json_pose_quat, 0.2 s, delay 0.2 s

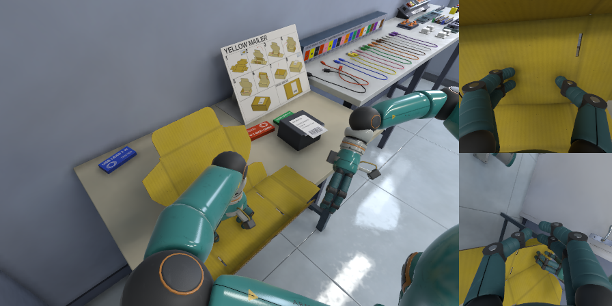R 376 7 882, -26 68 -69, -43 55 71, 8, tips 0 -14 145, 12 13 147, -12 10 147. L 500 231 819, 1 -1 -100, 2 100 -1, 65, tips 0 42 146, 12 -40 146, -12 -41 147. Base. Camera 201 453 1444, 58 -44 -68, -60 -80 0
{"right": {"position": [0.376, 0.007, 0.882], "rotation": [0.031, 0.260, -0.881, -0.393], "gripper": 0.008, "thumb": [0.000, -0.014, 0.145], "index": [0.012, 0.013, 0.147], "middle": [-0.012, 0.010, 0.147]}, "left": {"position": [0.500, 0.231, 0.819], "rotation": [0.003, 0.012, 1.000, -0.003], "gripper": 0.065, "thumb": [0.000, 0.042, 0.146], "index": [0.012, -0.040, 0.146], "middle": [-0.012, -0.041, 0.147]}, "base": [0.000, 0.000, 0.000]}

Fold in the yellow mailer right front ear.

{"right": {"position": [0.383, -0.002, 0.836], "rotation": [0.082, 0.163, -0.870, -0.459], "gripper": 0.000, "thumb": [0.000, -0.006, 0.145], "index": [0.012, 0.005, 0.147], "middle": [-0.012, 0.004, 0.147]}, "left": {"position": [0.498, 0.232, 0.810], "rotation": [0.001, 0.014, 1.000, 0.005], "gripper": 0.067, "thumb": [0.000, 0.041, 0.146], "index": [0.012, -0.044, 0.148], "middle": [-0.012, -0.040, 0.147]}}
